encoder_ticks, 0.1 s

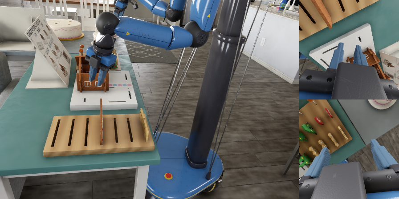R joints 35 -1 117 0 -96 -17, 414 -449 253, 28 -20 -94, -32 -94 10, 94. L joints 12 -1 102 12 -92 51, 469 250 169, 20 -17 -96, 85 -45 26, 26. Torso joints 816. Base. Camera 378 1033 549, -13 -86 -50, -99 10 9
2445,2036,3381,2046,953,1853,94,2182,2040,3211,2184,1002,2633,26,816,0,0,2048

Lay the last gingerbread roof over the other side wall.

2445,2036,3381,2046,953,1853,94,2200,2044,3197,2121,999,2695,26,816,0,0,2048
